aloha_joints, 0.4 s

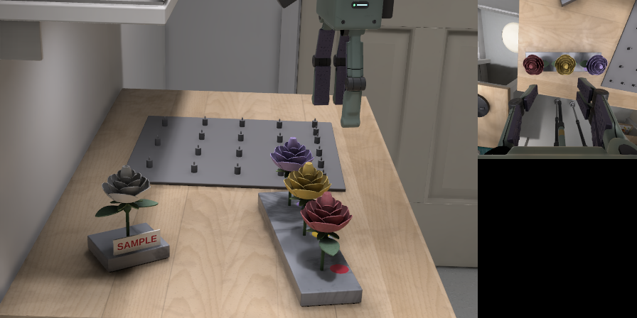R joints -88 112 63 95 64 113 -28, 590 257 1051, 0 0 -100, 17 -99 0, 70. Torso joints 574. Base. Camera 702 1134 1327, 0 -93 -37, -100 -1 3
[-1.527, 1.948, 1.096, 1.651, 1.115, 1.977, -0.481, 0.58, 0.574, 0.000, 0.000, 0.000]

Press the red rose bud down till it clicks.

done
